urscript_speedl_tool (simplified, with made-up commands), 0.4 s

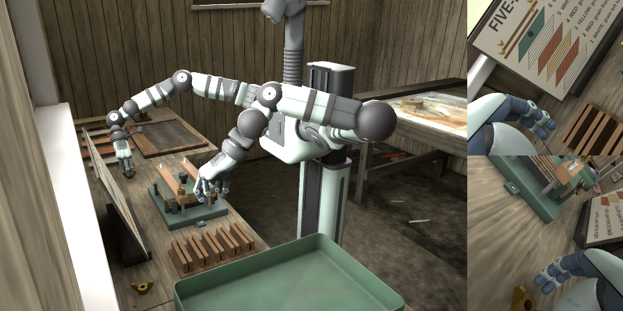R -410 581 1218, 0 100 0, 36 0 -93, 33, tips 12 17 104, 20 62 106, 6 62 105, -9 34 56. L -59 433 754, 1 100 1, 96 -1 27, 32, tips 13 -17 104, 20 -62 105, 5 -62 105, -8 -34 55. Base. Camera 611, -1 40 92, 100 3 0

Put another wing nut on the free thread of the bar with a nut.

right: speedl(in_tool([-0.002, -0.001, 0.032, 0.00, 0.00, 0.00]), a=5)
right: rq_move(187)
right: set_thumb([0.000, 0.010, 0.000])
right: set_index([0.000, -0.021, -0.002])
right: set_middle([0.000, -0.017, 0.000])
right: set_ring([0.000, 0.000, 0.000])
left: speedl(in_tool([0.000, 0.000, 0.000, 0.00, 0.00, 0.00]), a=5)
left: rq_move(155)
left: set_thumb([0.000, 0.000, 0.000])
left: set_index([0.000, 0.000, 0.000])
left: set_middle([0.000, 0.000, 0.000])
left: set_ring([0.000, 0.000, 0.000])
set_base([0.000, 0.000, 0.000])
